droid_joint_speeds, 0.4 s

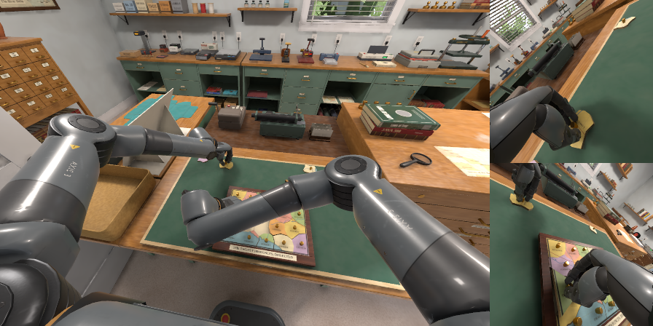R joints 81 10 -97 103 60 -104 154, 407 107 876, -4 -1 -100, 75 -66 -2, 1, tips 16 40 123, 25 59 124, 6 56 124, -14 43 57. L joints 81 52 -109 78 88 -17 20, 702 200 859, -1 0 -100, -87 50 0, 14, tips 17 -30 123, 25 -60 125, 6 -61 125, -13 -40 66. Torso joints 683. Base. Camera 131 13 1441, 70 11 -71, 15 -99 0

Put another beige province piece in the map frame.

[0.01, -0.08, -0.06, -0.07, -0.07, -0.03, 0.05, 1.00, 0.000, 0.000, 0.000, 0.000, 0.000, 0.000, 0.000, 0.000, 0.000, 0.000, 0.000, 0.000, -0.01, -0.01, 0.01, -0.02, 0.01, 0.00, -0.02, 1.00, 0.000, -0.011, 0.000, -0.001, 0.014, -0.001, 0.000, 0.016, 0.000, 0.000, 0.000, 0.000, 0.000, 0.000, 0.000, 0.000]
